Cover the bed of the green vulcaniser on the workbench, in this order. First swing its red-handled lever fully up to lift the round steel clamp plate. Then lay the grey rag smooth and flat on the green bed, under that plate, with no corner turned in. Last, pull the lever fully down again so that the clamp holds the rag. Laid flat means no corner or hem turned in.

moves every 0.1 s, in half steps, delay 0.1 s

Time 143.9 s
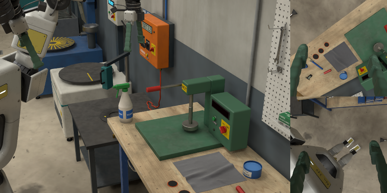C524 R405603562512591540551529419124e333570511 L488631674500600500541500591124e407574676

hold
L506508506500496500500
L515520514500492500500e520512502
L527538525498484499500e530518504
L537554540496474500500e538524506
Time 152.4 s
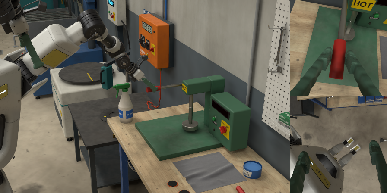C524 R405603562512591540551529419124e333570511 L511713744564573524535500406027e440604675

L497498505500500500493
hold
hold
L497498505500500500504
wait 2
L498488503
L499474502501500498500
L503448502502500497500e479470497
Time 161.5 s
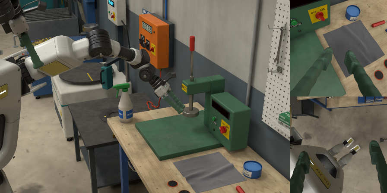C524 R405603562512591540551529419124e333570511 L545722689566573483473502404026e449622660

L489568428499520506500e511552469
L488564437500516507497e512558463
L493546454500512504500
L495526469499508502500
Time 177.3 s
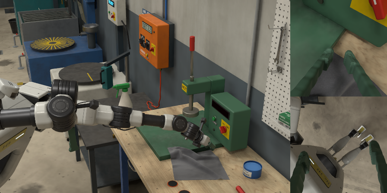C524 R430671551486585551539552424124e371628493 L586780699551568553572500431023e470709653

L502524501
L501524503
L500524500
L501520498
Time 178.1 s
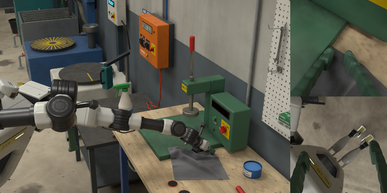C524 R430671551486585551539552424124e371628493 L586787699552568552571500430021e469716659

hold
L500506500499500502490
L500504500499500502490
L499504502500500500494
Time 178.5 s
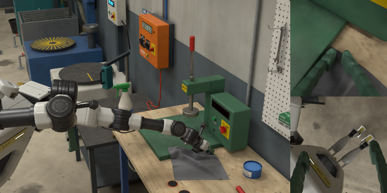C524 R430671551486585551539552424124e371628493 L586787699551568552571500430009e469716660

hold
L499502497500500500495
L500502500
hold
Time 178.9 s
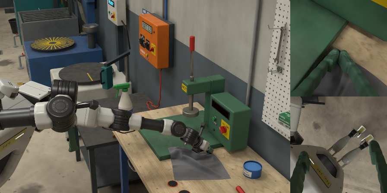C524 R430671551486585551539552424124e371628493 L586787698551568552571500430001e469716659

hold
hold
hold
hold
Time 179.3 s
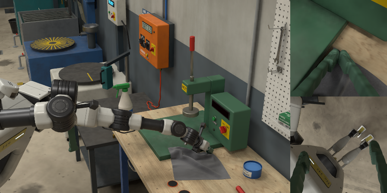C524 R430671551486585551539552424124e371628493 L586787699551568552571500430000e469716659

hold
L500496500
L500486500
L500470500
L499456502
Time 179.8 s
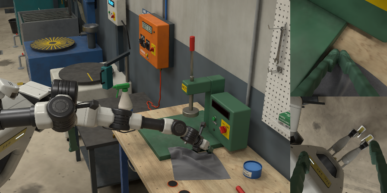C524 R430671551486585551539552424124e371628493 L586785699551568552571500430000e469714657

L499448502
L499446502
L498454508
L495464516
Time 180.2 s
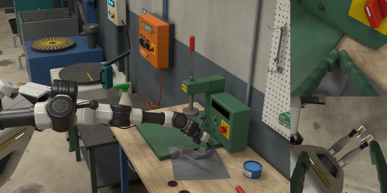C524 R430671551486585551539552424124e371628493 L586774699552568552571500430000e470706651

L492480533
L490490545
L488500551
L488500551
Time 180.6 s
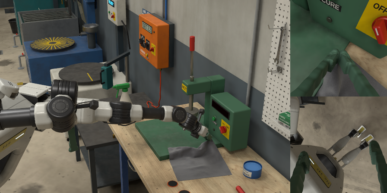C524 R430671551486585551539552424124e371628493 L584770707551568552571500430000e470701649

L488502551
L490504545
L493514528
L498522508
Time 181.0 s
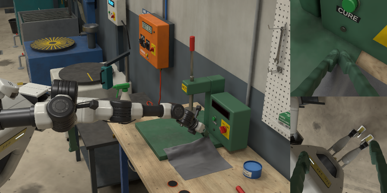C524 R430671551486585551539552424124e371628493 L581771717551568552571500430000e470701652

L501526494
L504524489
L505522487
L505520487
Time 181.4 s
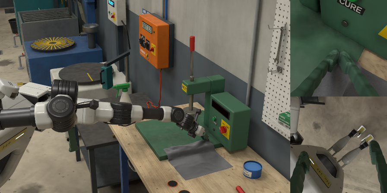C524 R430671551486585551539552424124e371628493 L582776716551568552571500430000e470704653

L502512492
hold
hold
hold
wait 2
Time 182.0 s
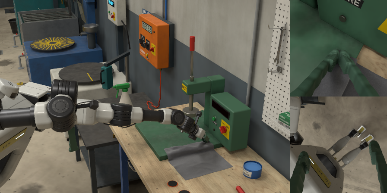C524 R430671551486585551539552424124e371628493 L582778714551568552571500430000e470706654

hold
L500504500500500500510
L500508500500500500512
L500508500
L500508500
hold
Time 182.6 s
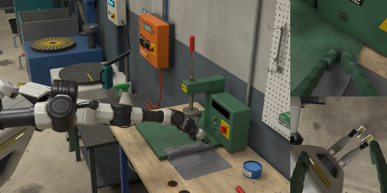C524 R430671551486585551539552424124e371628493 L582779714551568552571500430012e470707655

L499506502
L502506508
L505506512
L504506516
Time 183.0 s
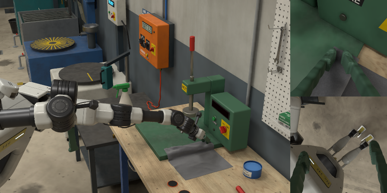C524 R430671551486585551539552424124e371628493 L583779715551568552571500430012e470707655

L504506516
L505506512
L501504505
L499498502
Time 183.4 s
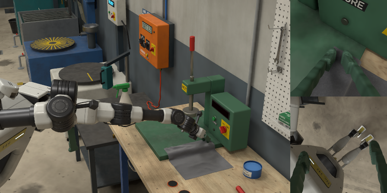C524 R430671551486585551539552424124e371628493 L583779717551568552571500430012e470708660

L498486499
L496468500
L487456495499502502500
L470460484496506502500
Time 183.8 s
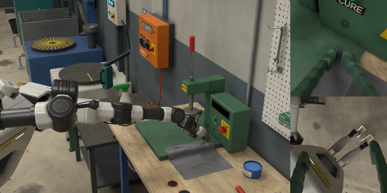C524 R430671551486585551539552424124e371628493 L583776717551568552571500430012e470705657

L452472479495508504500
L439482473495512509500
L432488469494514510500
L432492469495514509500
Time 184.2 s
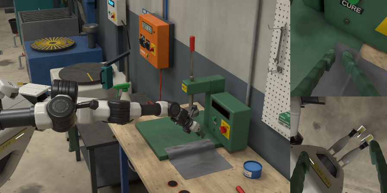C524 R430671551486585551539552424124e371628493 L574770713553571546566500425012e468696641

L437496472495512509503
L456496481496508507503
L473500486497504505503
L490502494498502503503
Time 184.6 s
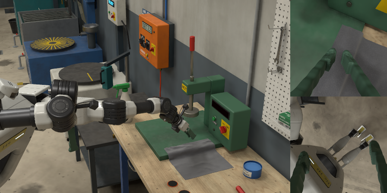C524 R430671551486585551539552424124e371628493 L561768707553575539559500419012e465690629

L497502498
hold
L500500500
hold
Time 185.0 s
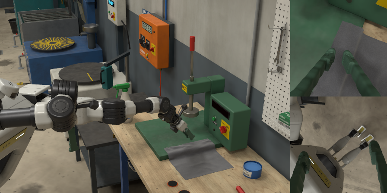C524 R430671551486585551539552424124e371628493 L560768706553576537558500419015e464689628

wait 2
L502508501
L502518501e503502507
L503532499e505510508
L505538499e504524505
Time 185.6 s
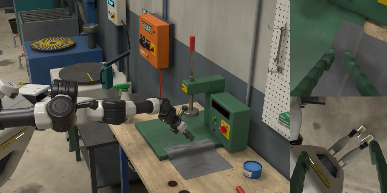C524 R430671551486585551539552424124e371628493 L560771706552577537558500419015e465690629

L503538499
L503530499
L500526500
L500520500
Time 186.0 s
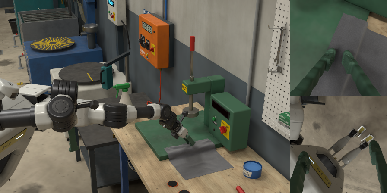C524 R430671551486585551539552424124e371629493 L561778706552577537558500419015e465694630

L498512499
L497506501
L497506510
L492506521
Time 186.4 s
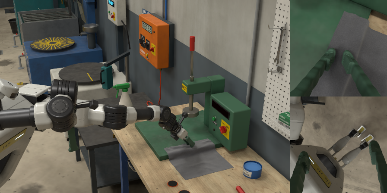C524 R430671551486585551539552424124e371629493 L560780706553576538558500419015e466696630

L488506532
L485506537
L483506544
L481506547
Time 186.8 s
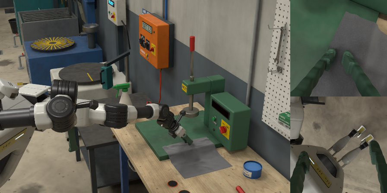C524 R430671551486585551539552424124e371629493 L558780712553576537558500419015e466696632

L480506549
L480506549499502502500
L482506550
L483506548
